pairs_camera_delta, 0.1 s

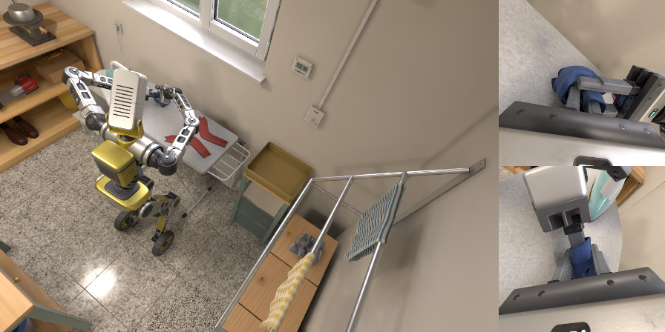R -614 -460 1756, -79 -5 62, 10 -99 4, 34. L -600 -458 1773, 71 10 70, 70 4 -72, 9. Base. Camera 2195, 18 -57 -80

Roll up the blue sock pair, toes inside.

R: position x=-1 y=+0 z=+0 rotation rx=+0.0 ry=-0.1 rz=-0.1 grip=-1 | L: position x=+5 y=+0 z=+5 grip=+1 | base forward=+0 left=+0 turn_left=+0.0
